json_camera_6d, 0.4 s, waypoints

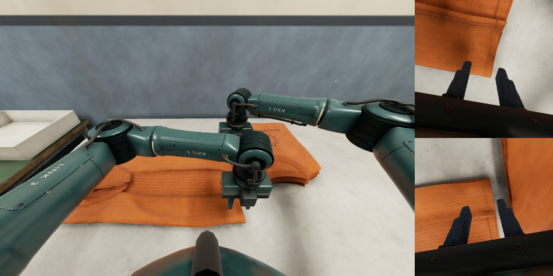R 96 51 546, -1 79 61, 100 0 1, 40. L 90 188 393, 0 79 62, 100 0 0, 39. Base. Head 0 38. Camera 1250, 0 -79 -61
{"right": {"position": [0.096, 0.051, 0.546], "rotation": [-0.012, -0.607, 0.795, 1.000, -0.002, 0.014], "gripper": 0.040}, "left": {"position": [0.090, 0.188, 0.393], "rotation": [-0.003, -0.619, 0.785, 1.000, 0.001, 0.005], "gripper": 0.039}, "base": [0.000, 0.000, 0.000], "head": [-0.002, 0.662]}

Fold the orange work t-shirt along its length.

{"right": {"position": [0.097, 0.096, 0.581], "rotation": [-0.012, -0.610, 0.792, 0.998, 0.046, 0.050], "gripper": 0.040}, "left": {"position": [0.093, 0.220, 0.418], "rotation": [-0.003, -0.619, 0.785, 0.997, 0.057, 0.048], "gripper": 0.039}, "base": [0.000, 0.000, 0.000], "head": [-0.002, 0.661]}
